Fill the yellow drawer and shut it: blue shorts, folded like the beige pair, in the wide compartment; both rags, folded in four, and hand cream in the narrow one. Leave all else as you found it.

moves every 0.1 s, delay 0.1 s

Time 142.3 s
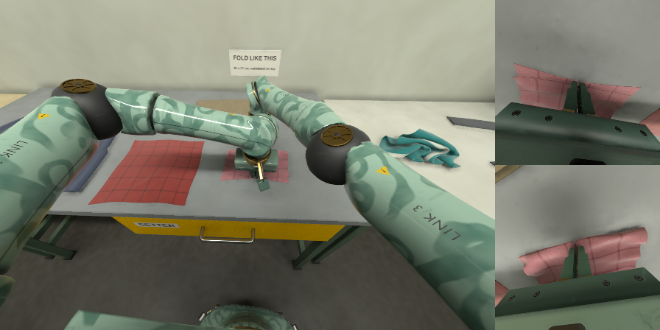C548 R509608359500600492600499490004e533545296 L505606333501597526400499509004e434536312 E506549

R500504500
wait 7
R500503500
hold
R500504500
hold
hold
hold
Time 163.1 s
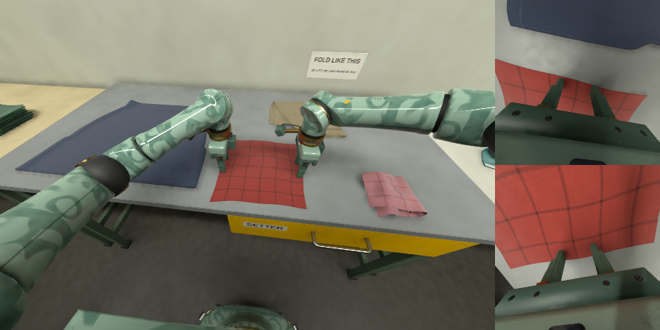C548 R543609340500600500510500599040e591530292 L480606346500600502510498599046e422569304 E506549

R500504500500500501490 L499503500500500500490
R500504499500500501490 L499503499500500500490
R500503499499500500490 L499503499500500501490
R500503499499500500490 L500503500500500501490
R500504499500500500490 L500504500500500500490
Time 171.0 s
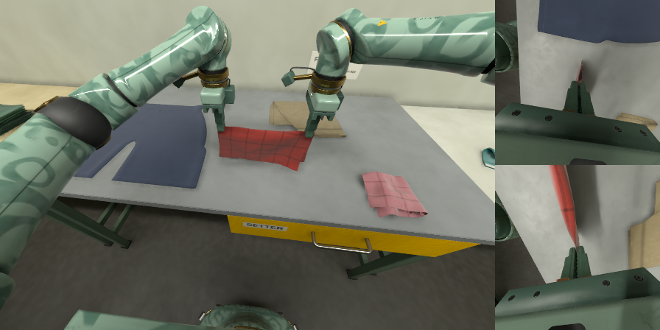C549 R543575345500600500511500599003e588512289 L480573351500600500510500600003e424542311 E506549

hold
hold
hold
hold
hold
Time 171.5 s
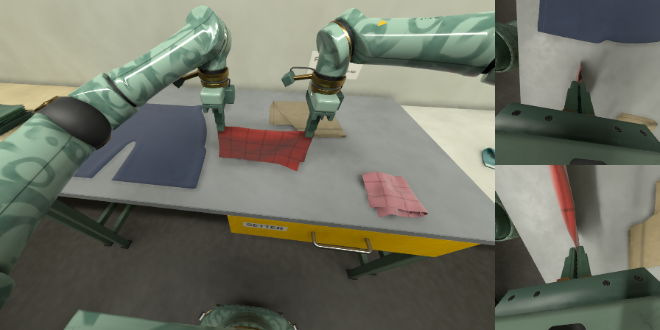C549 R543575345500600500511500599003e588512289 L480573351500600500510500600003e424542310 E506549

hold
R501495509 L501495509
R502491518500499501500 L502491518
R501489522 L502490522
R501490521 L502491521500500499500
R501494512 L501494512
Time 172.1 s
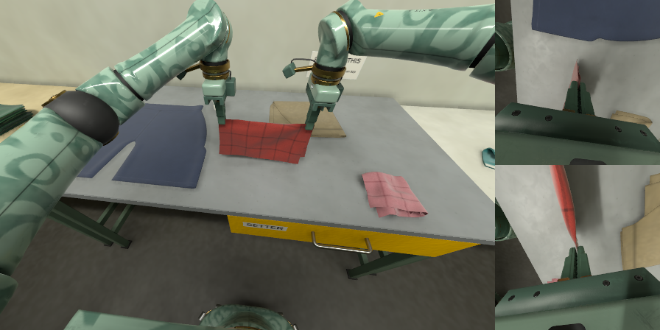C549 R544572351499600500510501600003e583512291 L481570358500600500510500600003e430539311 E506549

R501498503
L500499500
hold
hold
hold
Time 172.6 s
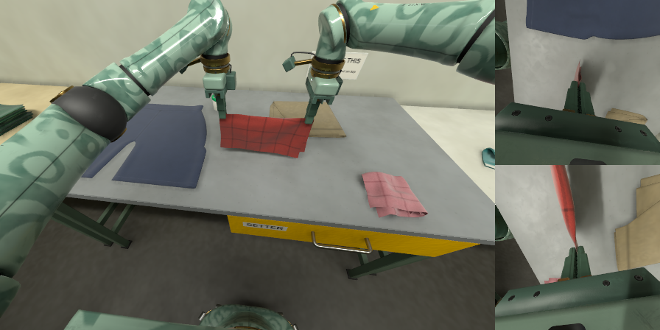C549 R544571355499600500510500600003e581513292 L481568361500600500510500600003e433538312 E506549

hold
R499503488503500499500 L499502488503500500500
R498506476506500499500 L498505476506500500500
R497507471508500500500 L497507471507500499500
R497508471507500500500 L498509471507500499500
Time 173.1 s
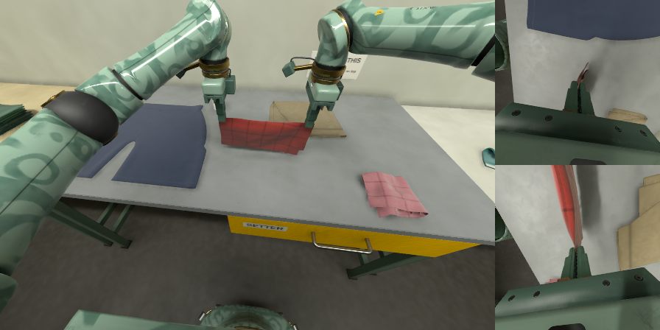C549 R544573350501600504510496599003e587512289 L481570356500600505510495599003e427540311 E506549

R498511473507500499500 L498511473507500500500
R498512474507500499500 L497512473507500500500
R498512474507500500500 L497512473506500499500
R498513474506500499500 L498513474506500499500
R498515476506500499500 L498514476507500499500
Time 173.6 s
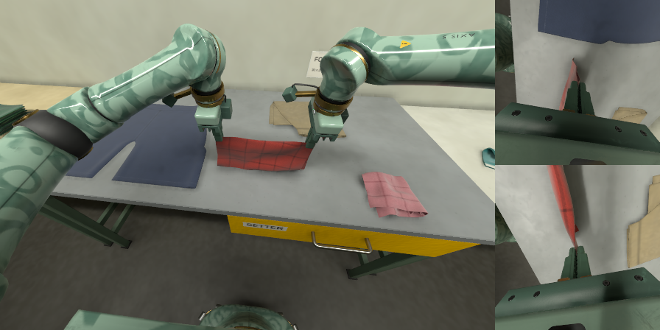C549 R542579335501598519509481598003e599512283 L479576342502598519510481598003e413547307 E506549

R498516477507500499500 L498515477507500500500
R498516478507500499500 L498516477506500500500e490515493
R498517479506500499500 L498517479506500499500
R499518481506500499500 L498518481507500499500
R499518483507500500500 L498518482507500500500
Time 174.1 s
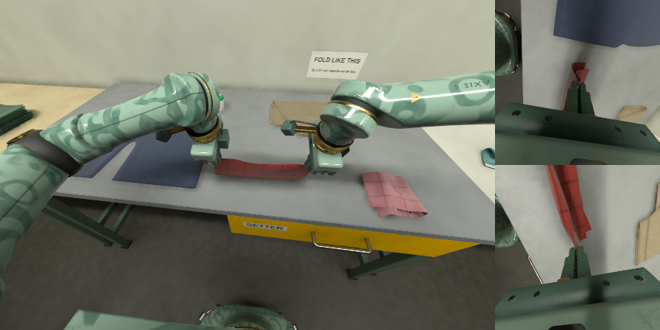C549 R541588323503595531509469595003e604515281 L478585329504595531509468594003e407554303 E506549

R499519484507500500500 L499519483507500500500
R498519485507500499500 L499519485507500500500
R498520486507500499500 L498520487507500500500
R499520488507500499500 L498520488507500500500
R500520490507500499500 L499520489507500500500
